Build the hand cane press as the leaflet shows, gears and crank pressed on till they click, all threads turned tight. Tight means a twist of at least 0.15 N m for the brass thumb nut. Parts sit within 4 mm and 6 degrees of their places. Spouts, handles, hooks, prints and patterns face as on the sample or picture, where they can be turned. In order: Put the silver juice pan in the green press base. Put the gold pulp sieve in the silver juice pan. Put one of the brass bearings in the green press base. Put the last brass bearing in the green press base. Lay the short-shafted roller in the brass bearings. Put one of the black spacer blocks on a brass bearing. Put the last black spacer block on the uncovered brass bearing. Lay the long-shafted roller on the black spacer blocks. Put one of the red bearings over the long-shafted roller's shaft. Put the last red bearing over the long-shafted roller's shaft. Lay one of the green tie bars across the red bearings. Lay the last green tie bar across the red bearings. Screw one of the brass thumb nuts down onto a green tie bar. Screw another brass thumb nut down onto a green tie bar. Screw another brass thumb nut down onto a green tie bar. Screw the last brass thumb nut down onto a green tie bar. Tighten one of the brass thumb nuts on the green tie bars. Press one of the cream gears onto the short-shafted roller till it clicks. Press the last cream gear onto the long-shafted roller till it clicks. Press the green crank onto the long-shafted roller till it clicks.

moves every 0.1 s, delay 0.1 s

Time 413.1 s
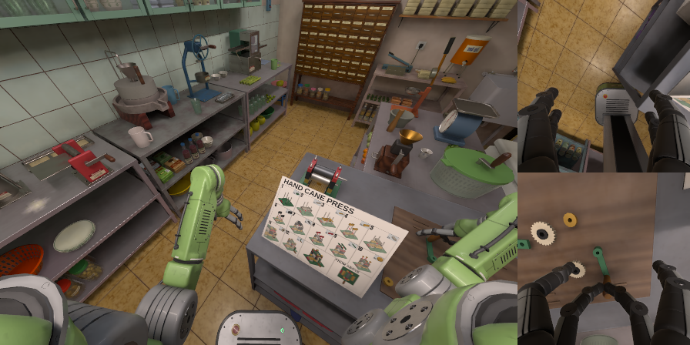C547 R657643311509599508427501569108t518453646i518577645m482507647r482493647e590607267 L463651333500600500600500499126t518574647i518426647m482426647r482574647e452611260

R461477542501497501500t500505500i500494501
R461478542501496501500t500505500e488488518
R462479541500496501500t500505500i500495500
R462479541500496500500t500505500i500495500
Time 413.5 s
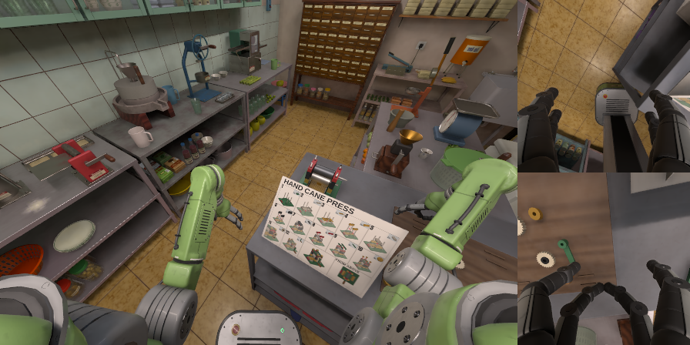C547 R641634329508599509424500565094t518460646i518570647m482507647r482493647e584601274 L463651333500600500600500499126t518574647i518426647m482426647r482574647e452611260

R461481541500497500500t500505500i500495500
R460482542501497501500t500505500i500495500
R460484542501496501500t500505500i500496500
R460486543501496500500t500505500i500496500
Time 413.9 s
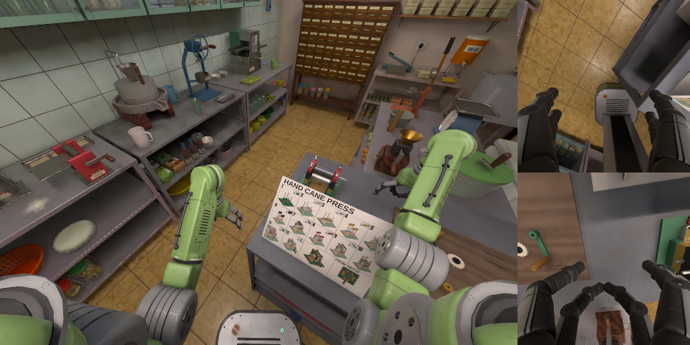C547 R624626348508599509421500561081t518466647i518563647m482507647r482493647e579594283 L463651333500600500600500499126t518574647i518426647m482426647r482574647e452611260

R460489543500497500500t500505500i500496500
R460492543500497500500t500505500i500496500
R460494543501497500500t500505500i500496500
R459497543501497500500t500505500i500495500
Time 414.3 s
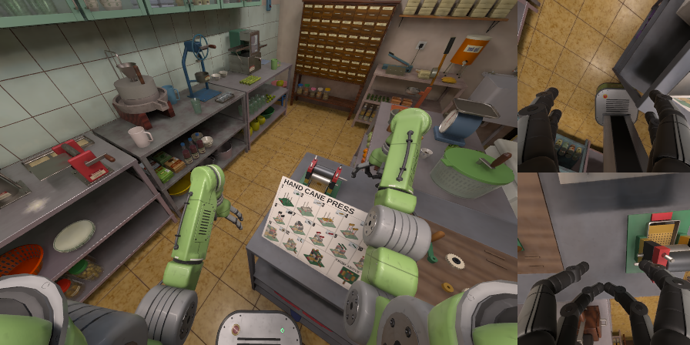C547 R607622367507599509418501557070t518472647i518558647m482507647r482493647e573588294 L463651332500600500600500499126t518574647i518426647m482426647r482574647e452611260

R459498543t500505500i500495500
R461499541501498500500t500505500i500495500
R464499538t500505500i500495500
R469498532t500505500i500495500
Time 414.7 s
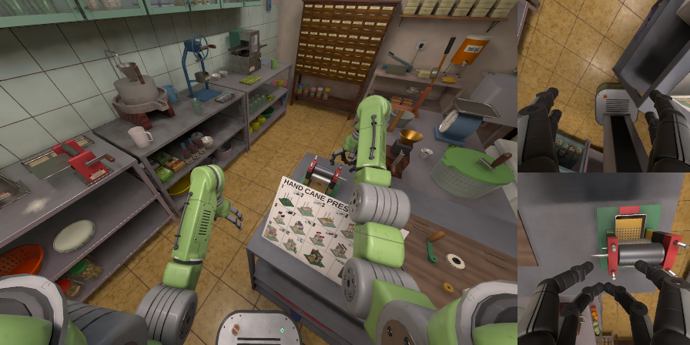C547 R590622385507599509416501555058t518479647i518553647m482507647r482493647e567582306 L463651332500600500600500499126t518574647i518426647m482426647r482574647e453611259

R476498525t500505500i500495500
R483499518t500505500i500495500
R489500511501499500500t500505500i500495500
R494499505t500505500i500495500
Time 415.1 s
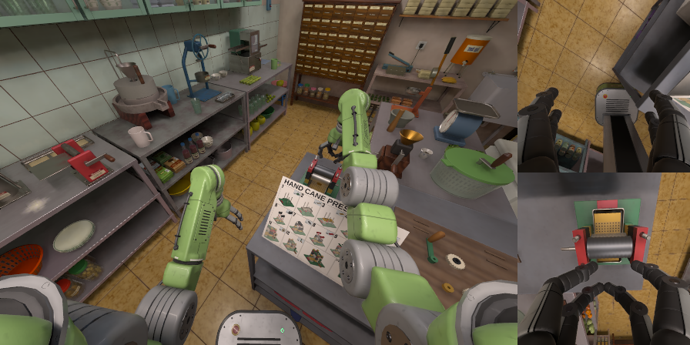C547 R581622396507599509416501554045t518485647i518547647m482507647r482493647e563576315 L463651332500600500600500499126t518574647i518426647m482426647r482574647e453611259

R498499501t500505500i500495500
Rt500505500i500495500
Rt500505500i500495500
Rt500505500i500495500
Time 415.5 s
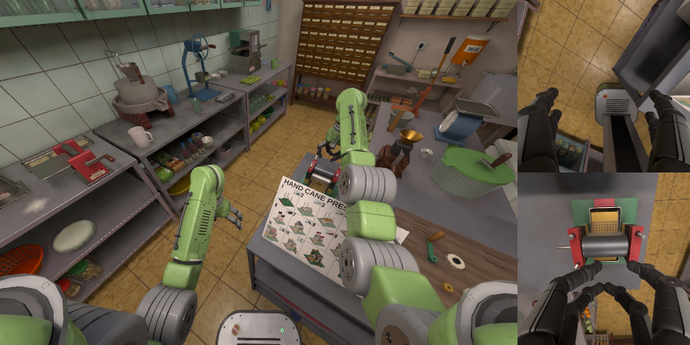C547 R580622397507599510416501554033t518492647i518541647m482507647r482493647e562576316 L463651332500600500600500499126t518574647i518426647m482426647r482574647e453611259

Ri500495500
Ri500495500
Ri500495500
Ri500495500
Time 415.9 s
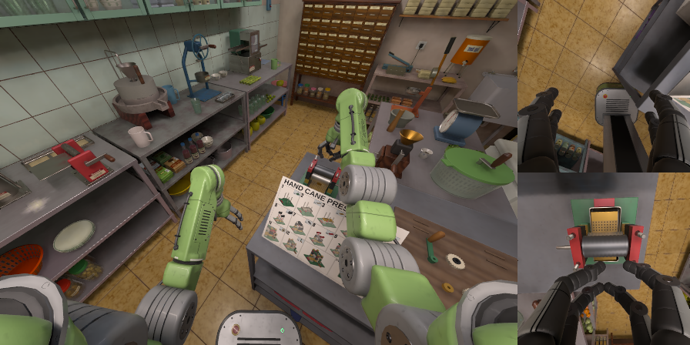C547 R580622397507599510416501554023t518496647i518535647m482507647r482493647e562576316 L463651332500600500600500499126t518574647i518426647m482426647r482574647e453611259

Ri500495500
Ri500495500
Ri500495500
Ri500495500
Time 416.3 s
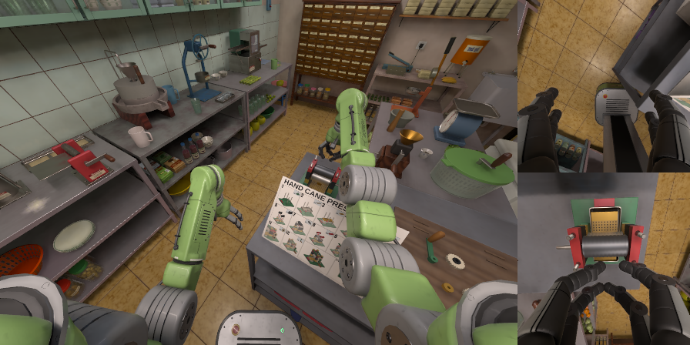C547 R580622397507599510416501554018t518496647i518529647m482507647r482493647e562576316 L463651332500600500600500499126t518574647i518426647m482426647r482574647e453611259

Ri500495500
Ri500495500
R501499499i500495500
Ri500495500
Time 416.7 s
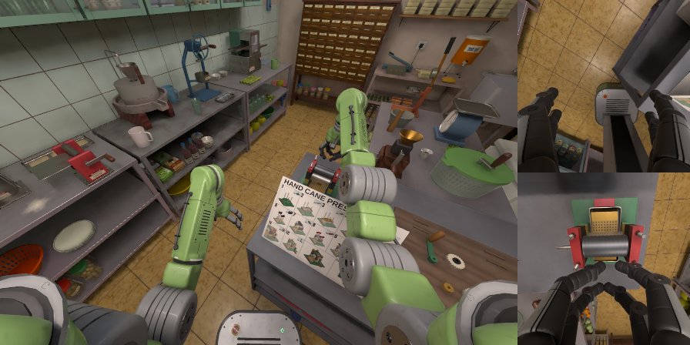C547 R580622397507599510416501554012t518496647i518523647m482507647r482493647e562576316 L463651332500600500600500499126t518574647i518426647m482426647r482574647e453611259

Ri500495500
Ri500495500
Ri500495500
R500500498t500494500i500491500m500503499r500497499
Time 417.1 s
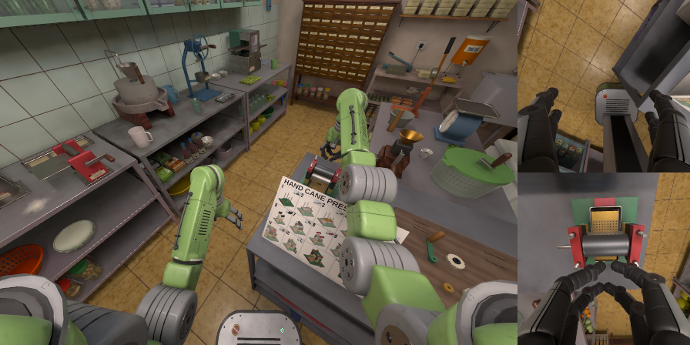C547 R580622397507599510416501554006t518496647i518518647m482507647r482493647e562576316 L463651332500600500600500499126t518574647i518426647m482426647r482574647e453611259

R502500495t500489500i500498500m500509499r500492499
R506499491t500485500i500506500m500514500r500487500
R512499485t500483500i500514500m500517500r500483500e506510490
R518500478t500483500i500517500m500518500r500482500e508514486
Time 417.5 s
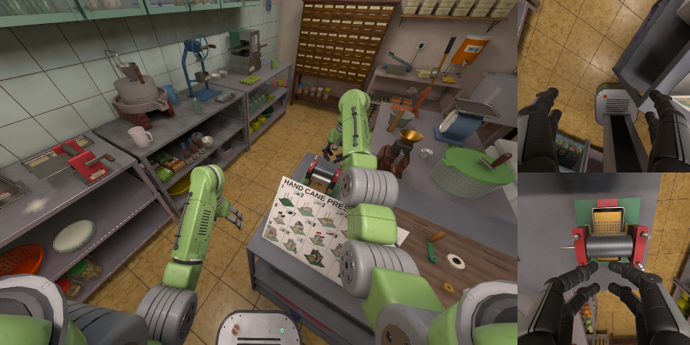C547 R581622395507599510416501554014t518485647i518515647m482514647r482486647e563577315 L463651332500600500600500499126t518574647i518426647m482426647r482574647e453611259

R524502470500501501500t500483500i500518500m500518500r500481500e511515480
R531503464500502501500t500483500i500518500m500518500r500481500e513515475
R536505458500502500500t500483500i500518500m500519500r500481500e514517472
R538507455499502500500t500483500i500519500m500519500r500482500e514517471
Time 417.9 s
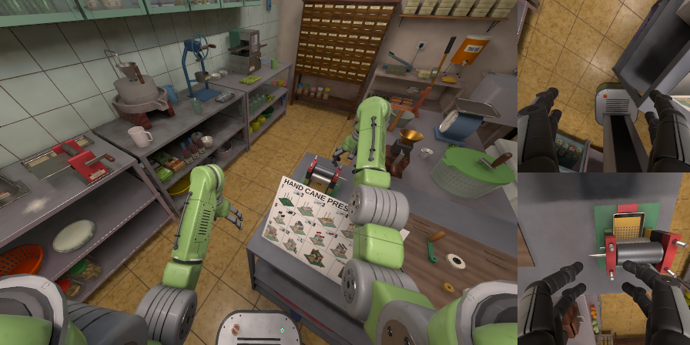C547 R594623382507599511417500555063t518460647i518539647m482539647r482461647e567583306 L463651332500600500600500499126t518574647i518426647m482426647r482574647e453611259

R539509454499503500500t500483500i500519500m500518500r500482500e514516471
R540510454499503500500t500483499i500518499m500518499r500482499e514517473 Le500499501
R540511454499503500500t500483499i500518499m500518499r500482499
R540512455499504500500t500484499i500518498m500518498r500482498
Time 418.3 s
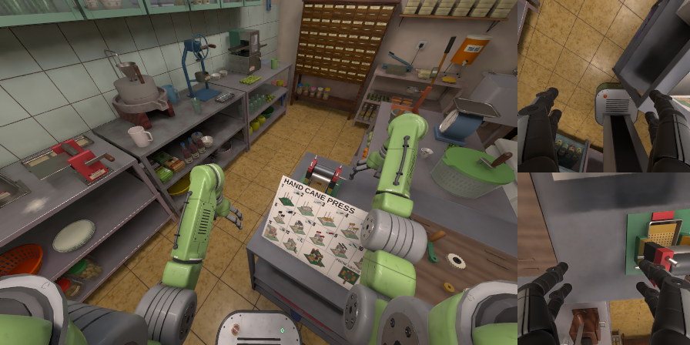C547 R611626362507599510419500558108t518438647i518562647m482562647r482438647e573591293 L463650332500600500600500499126t518574647i518426647m482426647r482574647e452610260

R539513455499504500500t500485497i500517495m500517495r500483495
R538514455500503500500t500485494i500515493m500515493r500485493
R538514455500503499500t500488493i500510494m500510494r500490494
R538514455499504499500t500492495
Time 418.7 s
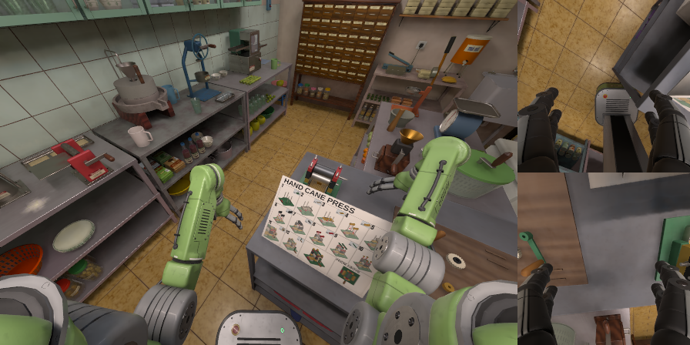C547 R628633343507599510422499563126t518417642i518583642m482583641r482417641e578597282 L463650333500600500600500499126t518574647i518426647m482426647r482574647e452610260

R538515455499504500500t500498498
R538515455500504500500
R539514455500504499500
R538514455499504499500
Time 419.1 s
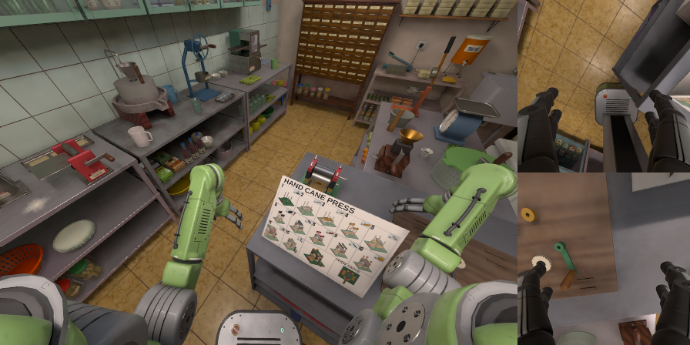C547 R645639324507599510426499567126t518413639i518586639m482586639r482414639e583602273 L463650333500600500600500499126t518574647i518426647m482426647r482574647e452610260

R538514455499503500500
R538513456500503500500
R538512455500504499500
R538512455500504499500
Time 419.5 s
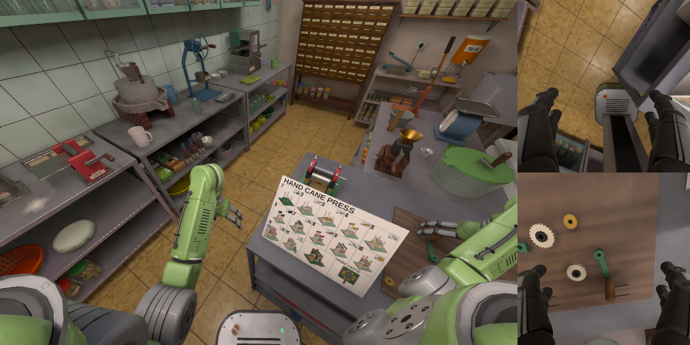C547 R660645308507599509429499570126t518413639i518586639m482586639r482414639e591605266 L463650333500600500600500499126t518574647i518426647m482426647r482574647e452610260

R539511455500503499500
R539509455500503499500
R539508454500503499500
R539507455
